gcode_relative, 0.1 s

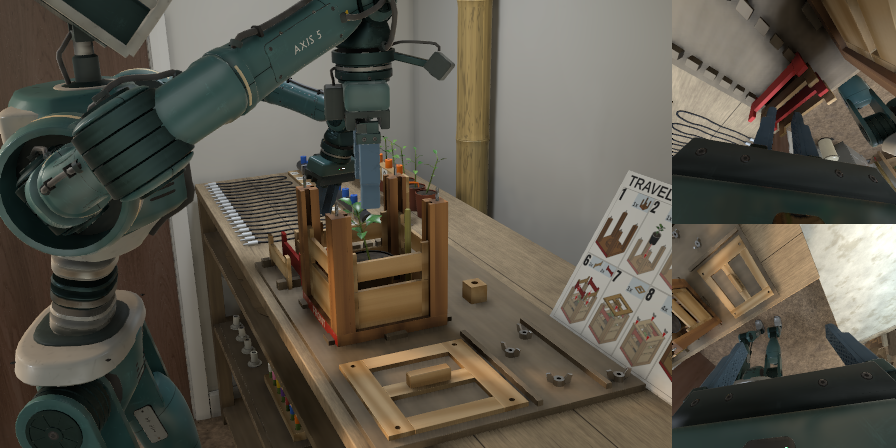R 423 -300 395, -1 0 -100, 0 -100 0, 110. L 363 340 150, -28 8 -96, -66 -74 13, 22. Base. Camera 375 -1131 638, 1 94 -33, 100 -3 -4

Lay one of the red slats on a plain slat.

T2 G91 G1 X-2.6 Y7.0 Z-10.2 A1.0 B-1.1 C-6.5 S22.3
